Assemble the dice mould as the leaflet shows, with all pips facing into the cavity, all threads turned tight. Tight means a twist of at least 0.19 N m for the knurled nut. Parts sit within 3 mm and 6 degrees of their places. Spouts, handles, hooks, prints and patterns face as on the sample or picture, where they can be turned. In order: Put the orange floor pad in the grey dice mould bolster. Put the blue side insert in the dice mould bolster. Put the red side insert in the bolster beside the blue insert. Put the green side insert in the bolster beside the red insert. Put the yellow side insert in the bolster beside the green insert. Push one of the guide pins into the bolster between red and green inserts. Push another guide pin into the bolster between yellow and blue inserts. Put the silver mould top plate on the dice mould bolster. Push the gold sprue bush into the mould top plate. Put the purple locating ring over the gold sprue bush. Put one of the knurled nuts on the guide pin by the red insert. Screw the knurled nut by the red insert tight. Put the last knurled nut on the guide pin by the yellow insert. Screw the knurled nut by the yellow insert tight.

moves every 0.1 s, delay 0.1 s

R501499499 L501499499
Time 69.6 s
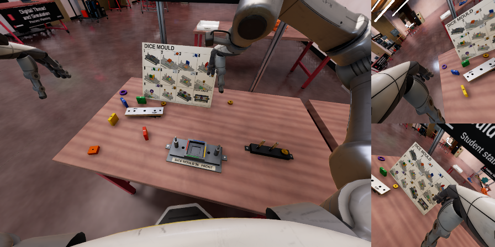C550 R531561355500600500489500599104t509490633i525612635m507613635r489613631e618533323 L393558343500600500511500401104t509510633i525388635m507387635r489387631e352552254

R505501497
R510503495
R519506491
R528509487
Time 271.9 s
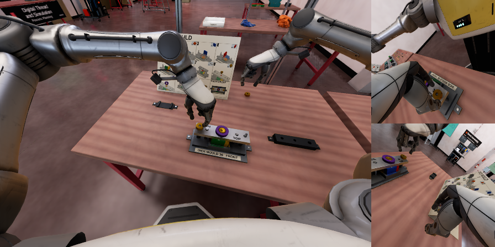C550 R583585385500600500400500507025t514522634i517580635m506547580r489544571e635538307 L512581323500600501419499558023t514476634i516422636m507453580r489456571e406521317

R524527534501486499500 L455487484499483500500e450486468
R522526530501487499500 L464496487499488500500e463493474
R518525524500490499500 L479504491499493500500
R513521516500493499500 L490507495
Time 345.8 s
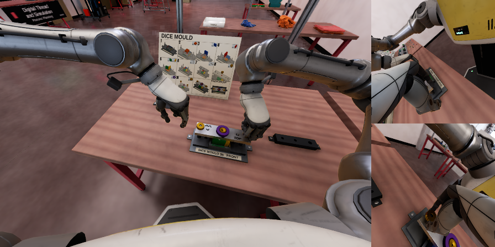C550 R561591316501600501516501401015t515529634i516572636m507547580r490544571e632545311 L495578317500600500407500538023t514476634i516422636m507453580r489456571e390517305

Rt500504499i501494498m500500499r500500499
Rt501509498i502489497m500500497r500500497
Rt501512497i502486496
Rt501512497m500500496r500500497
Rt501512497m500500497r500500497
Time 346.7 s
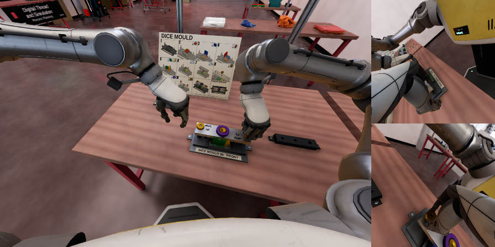C550 R561591316501600501516501401012t515530634i516571635m507547573r490544565e632545311 L495578317500600500407500538023t514476634i516422636m507453580r489456571e390517305

Rt501511497m500500497r500501497
Rt501511497m500500497
Rt501511497m500501497r500501498
R500499499500507500500t501511497
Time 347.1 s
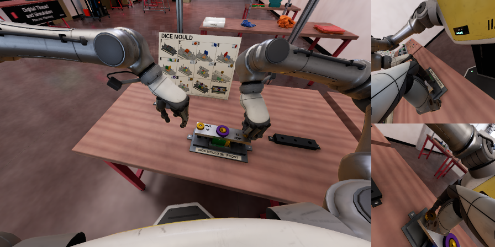C550 R561591316501600501516501401012t515530634i516571635m507547569r489545561e632545311 L495578317500600500407500538023t514476634i516422636m507453580r489456571e390517305

R500499499500519500500t501511497r500502499
R500499499500529500500t501511498
R500499499500525500500t501511498
R500499500500513500500t501512497
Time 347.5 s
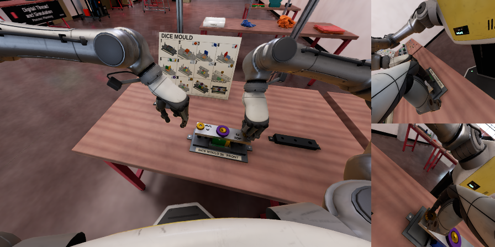C550 R561591316502600500485500401013t515530634i516570635m507548568r489547560e637543305 L495578317500600500407500538023t514476634i516422636m507453580r489456571e389517305

Rt501512497
Rt501512497
Rt501511497
Rt500505499i501493499e499505502
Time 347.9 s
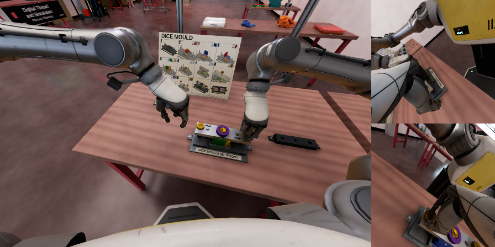C550 R561591316502600500481500402013t515531634i516571635m507548568r489547560e638543304 L495578317500600500407500538023t514476634i516422636m507453580r489456571e390517305

Rt500499500i500499500
Ri500501500
Rt500499500
Rt500499500
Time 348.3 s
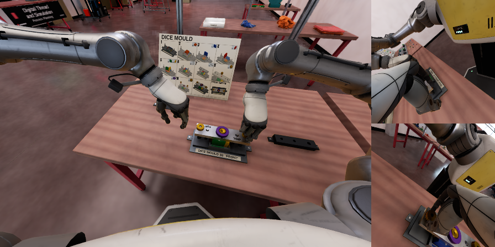C550 R561592316502600500482500402015t515529634i516573636m507548568r489547560e638545305 L495579317500600500407500538023t514476634i516422636m507453580r489456571e390517306

R499499498t500499500i500500499
Rt499497500i500502500
Ri500503500
Rm500500502r500499502
Rm500499506r500498505
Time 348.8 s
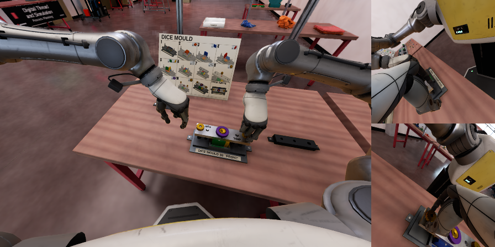C550 R561592316502600500482500402019t515526634i516576635m507548568r489547561e638545304 L495579317500600500407500538023t514476634i516422636m507453580r489456571e390517306

Rt500499500m500500506r500499506
Rm499500507r500499506
Rm499500506r500499505
Rm500500502r500498504
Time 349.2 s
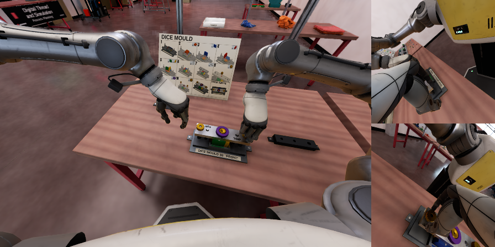C550 R561592316502600500482500402020t515526634i516577635m507547577r489545568e638545304 L495579317500600500407500538023t514476634i516422636m507453580r489456571e390517305

Rm500500502r500499503
R500499500t499496500i500503500m500500502
R500498503500500501500t499495500i500504500r500500501
R500498504m500500502
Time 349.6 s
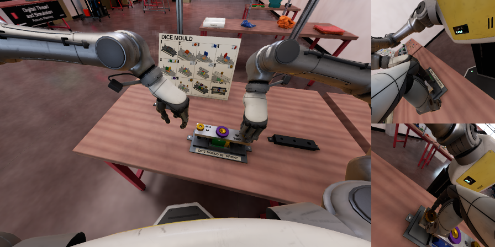C550 R561592316501600500482500402023t514524634i516578635m507547579r489544571e638545304 L495579317500600500407500538023t514476634i516422636m507453580r489456571e390517306

R500498504500500501500m500500501
R501498505
R499498504
R496498503
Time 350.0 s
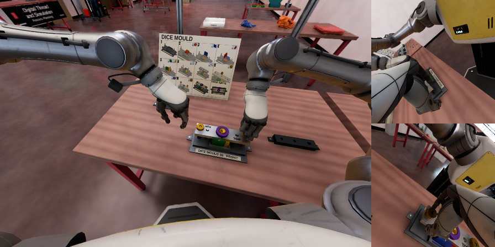C550 R561592319500600500482500402028t514521634i516583636m507547580r489544571e637546305 L495579317500600500407500538023t514476634i516422636m507453580r489456571e389517306

R494499502
R494499502
R495499503i500496499
R495499504i500495499
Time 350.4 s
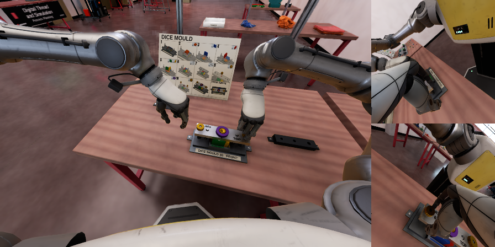C550 R560591320500600500482500402028t514521634i516584636m507547580r489544571e636546307 L495579317500600500407500538023t514476634i516422636m507453580r489456571e390517306

R495499504
R496499505i500494500
R498499505i501493500
R499499505i501493500
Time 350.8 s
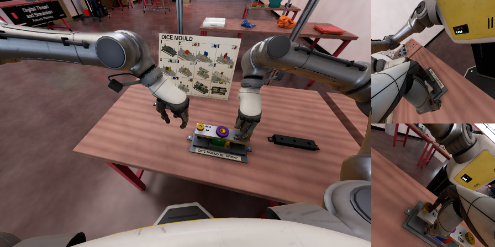C550 R558592322500600500482500402028t514521634i515583636m507547580r489544571e634547309 L495579317500600500407500538023t514476634i516422636m507453580r489456571e390517306

R499499505
R501499506i501492499
R502499505
R503499505i502493499
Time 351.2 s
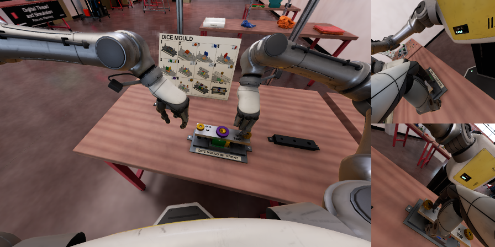C550 R558591324500600500481500402027t514521634i515581635m507547580r489544571e634548310 L495579317500600500407500538023t514476634i516422636m507453580r489456571e390517306

R503499504
R504499503
R505499502500500500500i501499500
R506500502i501501500
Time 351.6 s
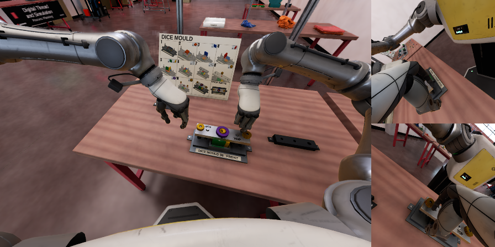C550 R559591327500600500481500402024t514521634i517576635m507547580r489544571e634548309 L495579317500600500407500538023t514476634i516422636m507453580r489456571e390517305

R506500502i500502501
R506499501i500504501
R506499499i500504501
R506500498i500505501
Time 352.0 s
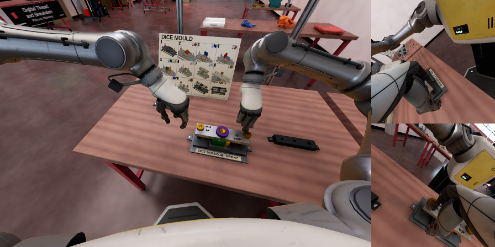C550 R561591328500600500481500402025t514521634i517577635m507547580r489544571e634548309 L495579317500600500407500538023t514476634i516422636m507453580r489456571e390517305

R506500498
R506500497i500506500
R506500495i500506500
R505500494i500507500
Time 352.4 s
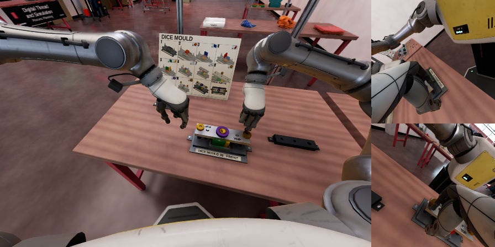C550 R564591328500600500481500402025t514521634i517577635m507547580r489544571e636547307 L495579317500600500407500538023t514476634i516422636m507453580r489456571e390517305

R505500494i500508501
R504500494
R503500493i499510501
R502500492
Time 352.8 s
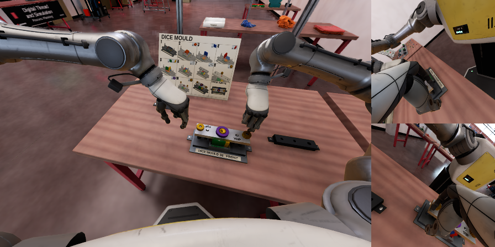C550 R566592326500600500481500402025t514521634i517577635m507547580r489544571e638546304 L495579317500600500407500538023t514476634i516422636m507453580r489456571e389517305

R501500491i499511501
R500500491i498512501
R499500491
R498500492i497509500
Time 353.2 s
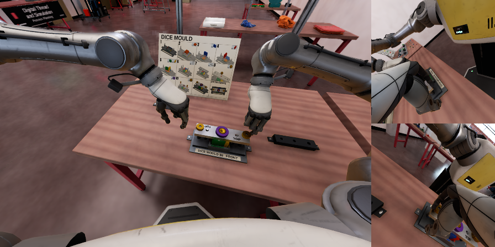C550 R567592324500600500481500402028t514521634i517583636m507547580r489544571e638546303 L495579317500600500407500538023t514476634i516422636m507453580r489456571e389517305

R497499493
R496499493
R495499493i498502499
R495499493
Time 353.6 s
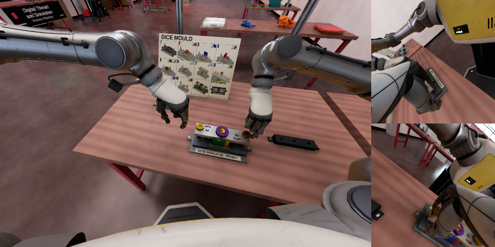C550 R566592321500600500482500402031t514521634i516588636m507547580r489544571e639545302 L495579317500600500407500538023t514476634i516422636m507453580r489456571e389517305

R495499493i499498500
R495499494i499497500
R494499495i500496500
R493499496i500496500
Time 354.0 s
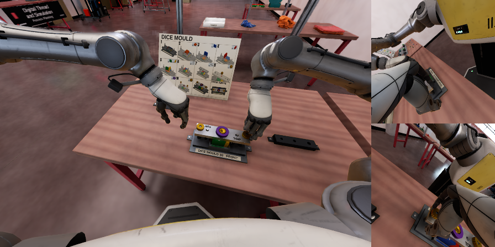C550 R565592319500600500481500402029t514520634i515585635m507547580r489544571e639546303 L495579317500600500407500538023t514476634i516422636m507453580r489456571e389517306

R493499497i500496500
R493499498
R493499499i500496500
R494499499i500496500
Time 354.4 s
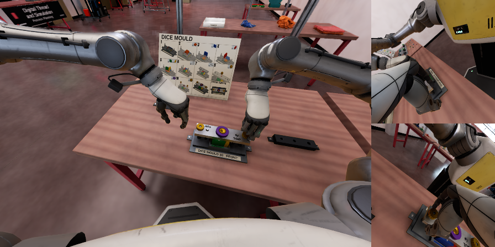C550 R562592319500600500481500402028t514521634i516583636m507547580r489544571e638546304 L495579317500600500407500538023t514476634i516422636m507453580r489456571e389517306

R496499499i500495500
hold
Ri500495499
R499499500
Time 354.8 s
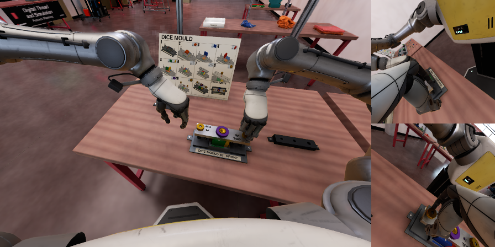C550 R562592319500600500481500402028t514521634i516582636m507547580r489544571e638546305 L495579317500600500407500538023t514476634i516422636m507453580r489456571e389517306

Ri500495499
R496499501
R494499502
R494499503i500494499
